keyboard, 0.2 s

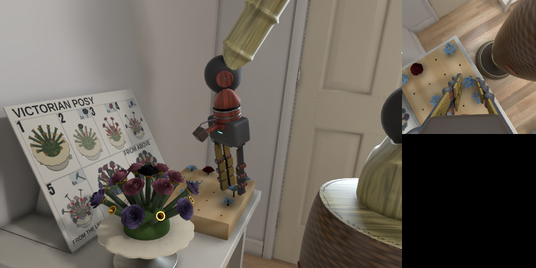R 105 313 746, 19 97 16, 63 0 -78, 35. Base. Camera 390, 2 25 97, 100 -7 0

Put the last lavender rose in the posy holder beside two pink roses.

> r37 s1 k1 x4
